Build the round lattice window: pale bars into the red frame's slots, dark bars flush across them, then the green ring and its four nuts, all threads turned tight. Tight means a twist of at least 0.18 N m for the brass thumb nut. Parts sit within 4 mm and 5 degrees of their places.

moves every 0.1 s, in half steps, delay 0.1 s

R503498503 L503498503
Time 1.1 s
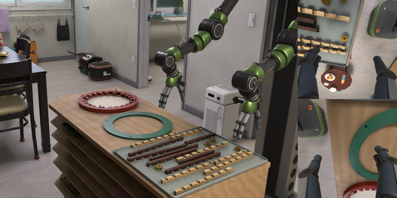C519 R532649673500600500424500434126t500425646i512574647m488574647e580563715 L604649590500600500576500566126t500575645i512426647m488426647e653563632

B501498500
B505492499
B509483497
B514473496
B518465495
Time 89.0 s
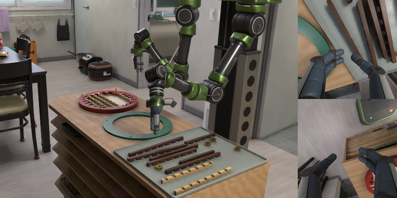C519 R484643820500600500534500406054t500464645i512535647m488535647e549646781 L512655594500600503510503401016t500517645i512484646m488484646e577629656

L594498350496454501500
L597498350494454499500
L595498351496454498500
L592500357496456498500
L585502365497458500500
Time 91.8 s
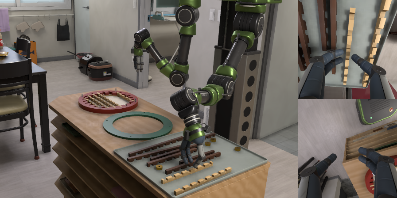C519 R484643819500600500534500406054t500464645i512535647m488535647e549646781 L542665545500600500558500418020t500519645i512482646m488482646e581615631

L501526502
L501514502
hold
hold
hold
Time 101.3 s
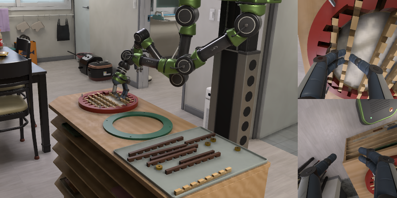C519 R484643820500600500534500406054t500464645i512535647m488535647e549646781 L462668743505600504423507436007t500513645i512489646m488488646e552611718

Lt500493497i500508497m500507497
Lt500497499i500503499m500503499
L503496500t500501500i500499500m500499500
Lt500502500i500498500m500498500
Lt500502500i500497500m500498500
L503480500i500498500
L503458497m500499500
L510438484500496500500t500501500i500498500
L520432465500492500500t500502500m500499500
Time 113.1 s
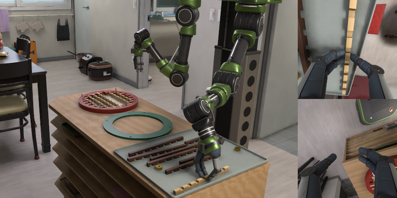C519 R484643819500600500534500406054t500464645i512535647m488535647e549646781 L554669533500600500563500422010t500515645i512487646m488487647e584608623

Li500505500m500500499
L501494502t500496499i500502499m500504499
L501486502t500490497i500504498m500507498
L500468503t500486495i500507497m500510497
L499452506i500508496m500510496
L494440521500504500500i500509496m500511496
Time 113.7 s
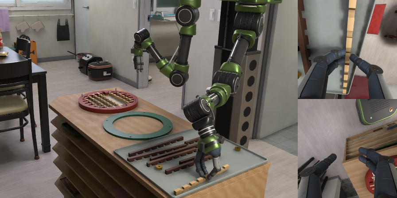C519 R484643819500600500534500406054t500464645i512535647m488535647e549646781 L554666533500600500563500422007t500513645i512488647m488489647e584609623

L485436541500508500500
L466442578500518500500
L447450611500526500500
L432464641500532500500
L425476658503536500500
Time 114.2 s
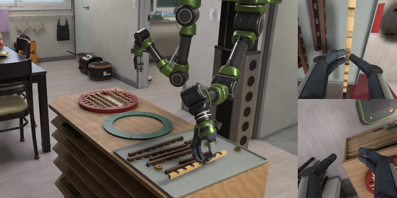C519 R484643819500600500534500406054t500464645i512535647m488535647e549646781 L548656545500600499555500416007t500513645i512488646m488489647e584619634

L422488666503538500500
L420494667503538500500
L420498667503538500500
L422500666503538500500
L422500666503538500500
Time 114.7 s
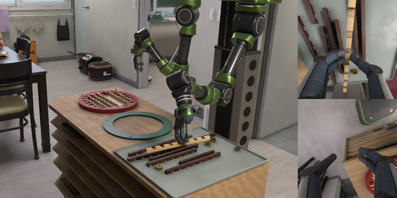C519 R484643819500600500534500406054t500464645i512535647m488535647e549646781 L530653581500600500529500404007t500513645i512488646m488489647e583631653

L422500666503538500500
L422500666503538500500
L422500666503538500500
L422500666503538500500
L422500666503540500500
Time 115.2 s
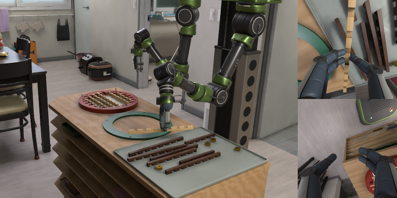C519 R484643820500600500534500406054t500464645i512535647m488535647e549646781 L516653611500600501506501400007t500513645i512488646m488489647e582636668

L422500666503540500500
L422500666503538500500
L422500666503538500500
L422500663503538500500
L422500663503538500500
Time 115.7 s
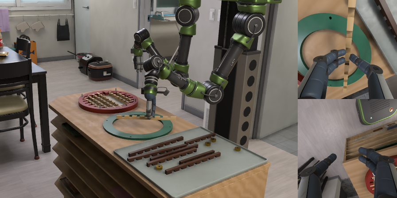C519 R484643820500600500534500406054t500464645i512535647m488535647e549646781 L500654644501600502479502402007t500513645i512488646m488489647e578636680

L422500663503538500500
L423500665503538500500m500512495
L422498666503538500500
L423498665503538500500
L423498665503538500500
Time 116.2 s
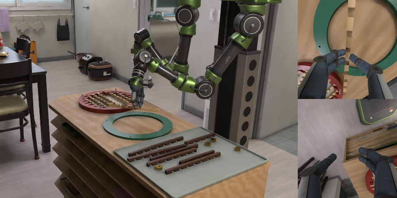C519 R484643820500600500534500406054t500464645i512535647m488535647e549646781 L484654677503600502454503411007t500513645i512488646m488489647e569631691

L423498665503538500500
L422498666503538500500
L422498666503538500500
L422498663501538502500
L427502659501538502500
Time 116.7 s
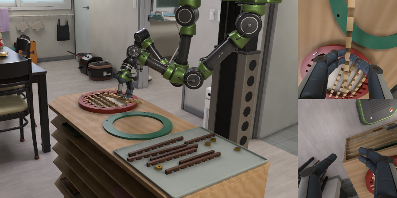C519 R484643820500600500534500406054t500464645i512535647m488535647e549646781 L466654714504600502431505428007t500513645i512488646m488489647e557621705

L430508648501536502500
L444520621503528500500
L459532586503520500500
L478540549501512502500
L491542520
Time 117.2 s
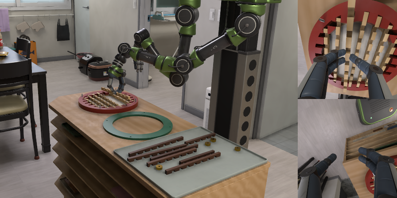C519 R484643820500600500534500406054t500464645i512535647m488535647e549646781 L455659737506600502418506442007t500513645i512488646m488489647e548607716

L499532506
hold
L503506497501500502500
L502502499
hold
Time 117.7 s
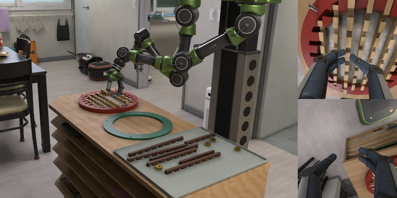C519 R484643820500600500534500406054t500464645i512535647m488535647e549646781 L455663738505600502418505443007t500513645i512488646m488489647e548607716

hold
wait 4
L504498499
L506498498
hold
Lt500490496i500508497m500512494
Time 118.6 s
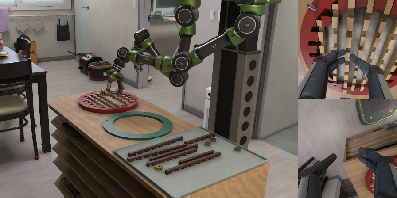C519 R484643820500600500534500406054t500464645i512535647m488535647e549646781 L455663737504600502418505443007t500513645i512488646m488489647e548607716

hold
hold
hold
L504498499502502499500
L506498498503504500500
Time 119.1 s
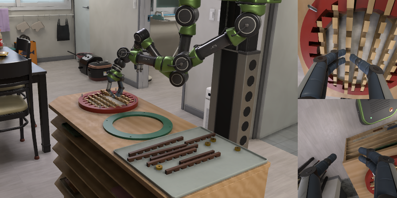C519 R484643820500600500534500406054t500464645i512535647m488535647e549646781 L455663737505600503417505444007t500513645i512488646m488490646e548607716

L506498498503506500500
L507500499503504500500
L504502499
L503506500
L503510500
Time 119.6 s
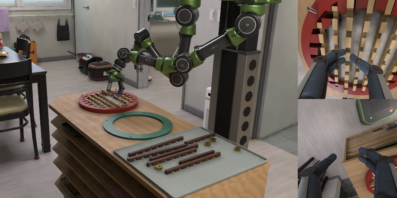C519 R484643820500600500534500406054t500464645i512535647m488535647e549646781 L456664737505600504416506446007t500513645i512488646m488490646e549609715

L503510500
L503498500
hold
hold
hold
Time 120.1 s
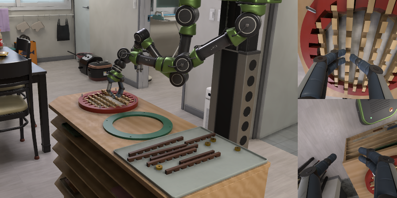C519 R484644820500600500534500406054t500464645i512535647m488535647e549646781 L455664737505600504416506446007t500513645i512488646m488490646e549608715

hold
L504498499
hold
L504494499
L504486499
L503484500
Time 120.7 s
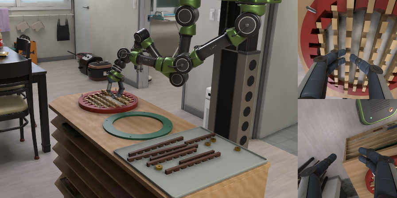C519 R484643820500600500534500406054t500464645i512535647m488535647e549646781 L456664737505600504416506446007t500513645i512488646m488490646e549609715

hold
hold
hold
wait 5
L503500500500502500500
L503502500498504501500
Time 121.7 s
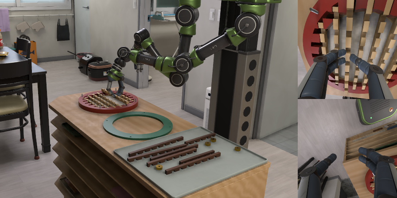C519 R484643820500600500534500406054t500464645i512535647m488535647e549646781 L455662737505600504416506446007t500513645i512488646m488490646e549608715

L503506500497506503500
L503508500
L503510500
L503512500
L503512500
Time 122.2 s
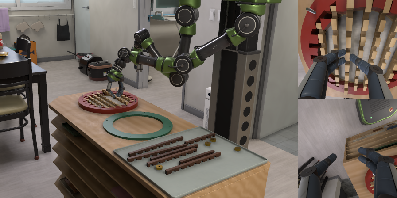C519 R484643820500600500534500406054t500464645i512535647m488535647e549646781 L455664738504600503415505448007t500513645i512488646m488490646e550609715

L504512499
L504510499
L504512499
L503512500
L503512500
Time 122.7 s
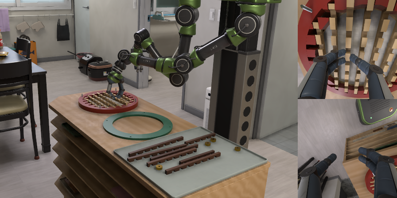C519 R484643820500600500534500406054t500464645i512535647m488535647e549646781 L455667737504600502415505448007t500513645i512489646m488490646e550609715

L503510500
hold
hold
L503498500
hold
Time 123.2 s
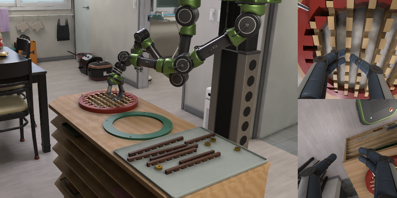C519 R484643820500600500534500406054t500464645i512535647m488535647e549646781 L455668738504600503415505448007t500513645i512488646m488490646e550609715

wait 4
Lt500492497i500507498m500509497
L504496499t500497499i500503499m500503499
Lt500501500i500499500m500499500
L504494499t500502500i500498500m500498500
L502476499t500503500i500497500m500497500
L505454503
L518442522498498501500
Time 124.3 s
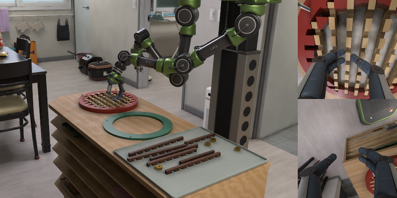C519 R484643820500600500534500406054t500464645i512535647m488535647e549646781 L456664738504600503415505448014t500517645i512485647m488487646e550609715

L536442543497494505500i500498500m500498500
L550460560495492507500m500498500
L552476566495492507500m500498500
L541494549497494505500
L523504528
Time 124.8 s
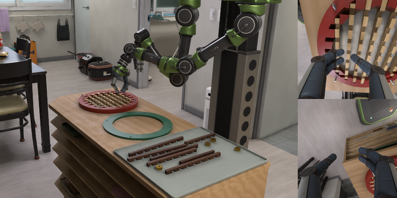C519 R484643820500600500534500406054t500464645i512535647m488535647e549646781 L464658748500600500417500444016t500517645i512484647m488485646e555613720

L510506510
hold
L504502499
hold
L503500500
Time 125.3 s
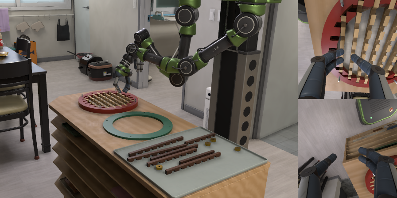C519 R484643820500600500534500406054t500464645i512535647m488535647e549646781 L464659749500600500417500444016t500517645i512484647m488484646e556614721

hold
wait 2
L503512497
L504526499
L504532499
L503528500
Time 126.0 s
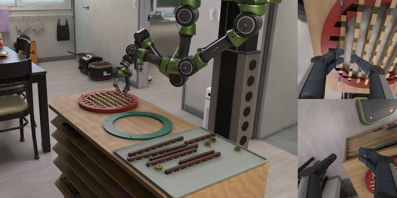C519 R484643820500600500534500406054t500464645i512535647m488535647e549646781 L464663749500600500417500444016t500517645i512484647m488484646e556614721

L503522500
L503516500
L503510500
L501506502
hold
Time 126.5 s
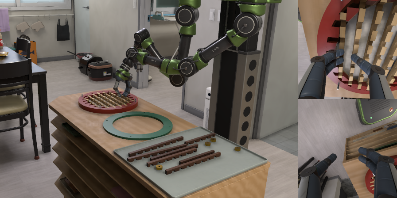C519 R484643820500600500534500406054t500464645i512535647m488535647e549646781 L464665749500600500417500444016t500517645i512484646m488485646e556614721

L498504501m500499501
hold
Lm500498501
Li500498501
hold
hold
